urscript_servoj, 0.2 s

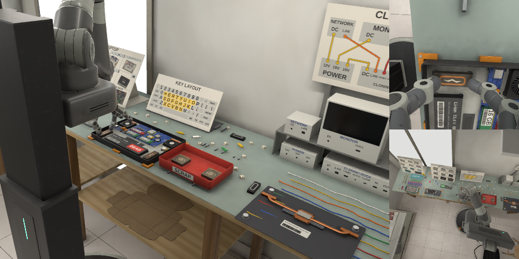R joints -40 51 -3 123 18 7 19, 379 250 41, 0 0 -100, 100 -3 0, 44, tips 0 -34 176, 30 121 160, 0 33 178, -30 124 158. Torso joints 909. Base. Camera -566 -876 768, 74 50 -45, 59 -81 6
servoj([-0.7058, 0.8962, -0.0442, 2.1478, 0.3197, 0.1169, 0.3356])
rq_move(182)
set_thumb([0.000, -0.034, 0.176])
set_index([0.030, 0.121, 0.160])
set_middle([0.000, 0.033, 0.178])
set_ring([-0.030, 0.124, 0.158])
set_torso([0.909])
set_base([0.000, 0.000, 0.0000])

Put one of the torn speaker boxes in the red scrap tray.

servoj([-0.7054, 0.8997, -0.0438, 2.1462, 0.3201, 0.1161, 0.3358])
rq_move(207)
set_thumb([0.000, 0.002, 0.161])
set_index([0.030, 0.114, 0.166])
set_middle([0.000, -0.019, 0.152])
set_ring([-0.030, 0.116, 0.164])
set_base([0.000, 0.000, 0.0001])
